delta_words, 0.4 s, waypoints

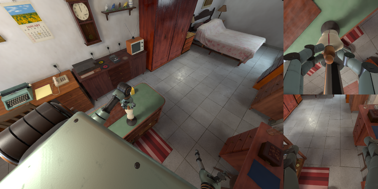R 375 663 29, 58 50 64, 73 3 -68, 126, tips 0 -75 146, 12 74 147, -12 74 147. L -117 684 406, 0 100 0, 100 0 -7, 25, tips 0 22 145, 12 -20 146, -12 -21 146. Base. Head 30 52. Camera 967, -1 78 62, 100 1 0

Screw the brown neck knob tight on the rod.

L left 1 away 2 ccw 42 close 13t500493500i500507500m500507500 B500500500
